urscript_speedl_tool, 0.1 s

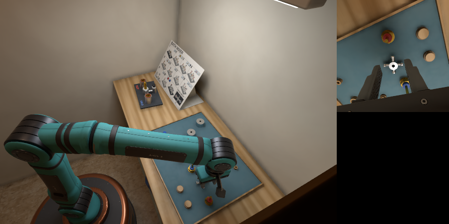R 159 704 282, 0 100 0, -96 0 -27, 41. Camera 825, 0 73 69, 100 0 0

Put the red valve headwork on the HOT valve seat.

speedl(in_tool([0.059, -0.011, 0.006, -0.01, 0.02, 0.18]), a=5)
rq_move(148)
